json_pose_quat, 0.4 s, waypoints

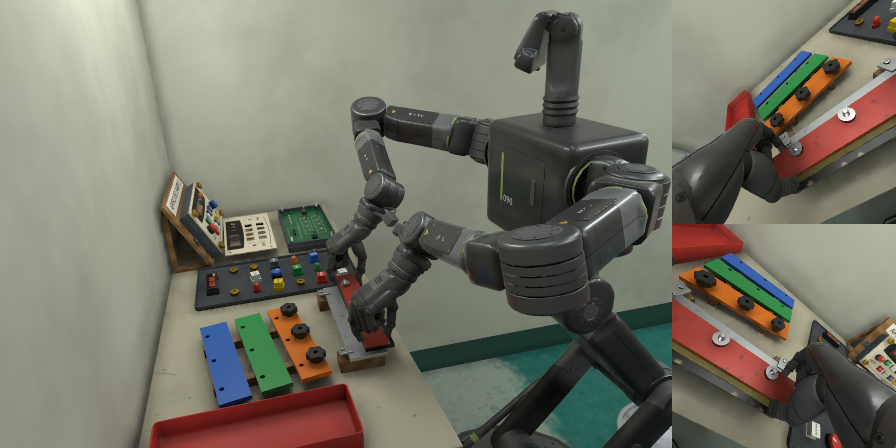R 423 -146 69, 0 0 -100, 100 -2 0, 24, tips 15 20 124, 15 73 125, 6 44 66, -10 41 58, -21 40 54. L 428 85 69, -1 0 -100, -100 2 1, 24, tips 15 -20 124, 15 -74 125, 6 -43 66, -10 -41 58, -22 -40 53. Base. Camera 652 870 637, -19 -91 -38, -97 23 -7
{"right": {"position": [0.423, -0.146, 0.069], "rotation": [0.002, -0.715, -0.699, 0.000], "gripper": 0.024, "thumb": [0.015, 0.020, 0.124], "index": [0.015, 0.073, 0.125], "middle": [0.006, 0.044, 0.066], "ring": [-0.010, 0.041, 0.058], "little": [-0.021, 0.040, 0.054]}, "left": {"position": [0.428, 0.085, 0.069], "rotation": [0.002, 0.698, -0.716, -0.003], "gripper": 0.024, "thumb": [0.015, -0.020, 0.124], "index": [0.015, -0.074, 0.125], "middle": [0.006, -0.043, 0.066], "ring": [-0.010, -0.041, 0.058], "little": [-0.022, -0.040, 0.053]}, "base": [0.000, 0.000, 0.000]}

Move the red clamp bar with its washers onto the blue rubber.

{"right": {"position": [0.448, -0.142, 0.113], "rotation": [-0.002, -0.709, -0.705, 0.002], "gripper": 0.009, "thumb": [0.016, 0.034, 0.121], "index": [0.017, 0.059, 0.122], "middle": [0.006, 0.044, 0.064], "ring": [-0.011, 0.042, 0.056], "little": [-0.021, 0.040, 0.053]}, "left": {"position": [0.449, 0.089, 0.113], "rotation": [0.001, 0.706, -0.708, -0.002], "gripper": 0.009, "thumb": [0.016, -0.035, 0.121], "index": [0.017, -0.059, 0.122], "middle": [0.006, -0.044, 0.063], "ring": [-0.010, -0.041, 0.057], "little": [-0.021, -0.041, 0.052]}}
